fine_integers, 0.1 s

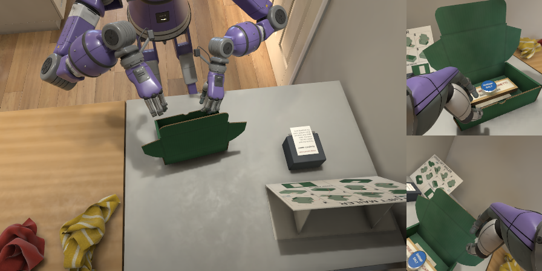R 498 -87 303, 18 9 -98, 94 26 20, 22, tips 15 29 124, 21 65 126, 4 66 125, -12 66 121. L 406 71 104, 6 -42 -91, -100 0 -7, 24, tips 15 -28 124, 21 -66 125, 4 -67 125, -13 -67 122. Base. Camera 991 -73 1030, -44 11 -89, 25 97 -1
49826,-8718,30287,18312,24239,2731,2175,1517,2866,12408,2073,6511,12556,428,6571,12505,-1231,6563,12136,40588,7118,10393,19934,-20199,5102,2394,1539,-2751,12402,2097,-6634,12536,395,-6656,12530,-1277,-6744,12194,0,0,0

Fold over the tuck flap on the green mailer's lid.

52289,-5692,32866,19600,22895,3270,2210,1526,2839,12415,2065,6547,12538,429,6587,12512,-1233,6552,12139,40576,7109,10399,19927,-20203,5126,2426,1545,-2722,12408,2095,-6637,12556,396,-6672,12536,-1278,-6739,12197,3,-9,1
